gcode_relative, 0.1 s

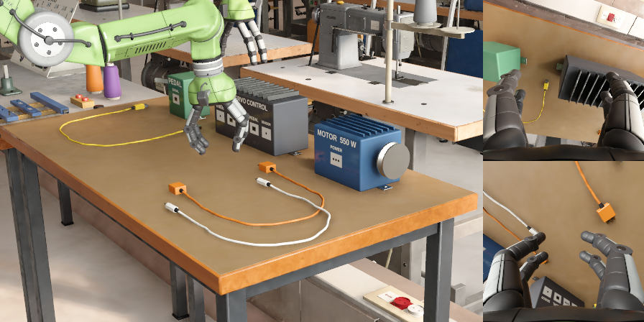R 428 -176 93, 11 1 -99, -84 53 -9, 54, tips 18 -35 146, 18 35 146, -18 35 146, -18 -35 146. L 637 222 186, 0 0 -100, 39 -92 0, 126, tips 18 74 147, 18 -74 147, -18 -74 147, -18 74 147. Base. Camera -134 -1638 573, 36 88 -31, 92 -39 -3

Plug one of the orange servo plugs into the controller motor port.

T1 G91 G1 X-20.7 Y-1.1 Z-5.9 A-0.6 B1.0 C8.8 S53.9
